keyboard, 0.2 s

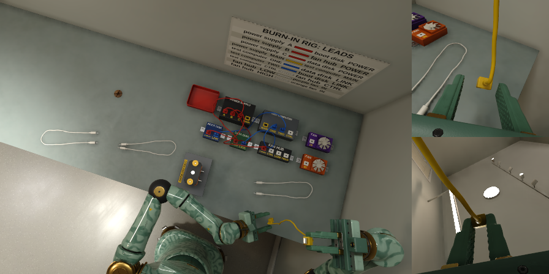R 250 648 -121, -95 -30 12, -8 -14 -99, 17. L 263 1153 -132, 89 42 18, 14 12 -98, 44. Base. Camera 1272, 1 98 19, 100 -1 0

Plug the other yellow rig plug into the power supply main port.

R> x16 L> d3 f1 w1
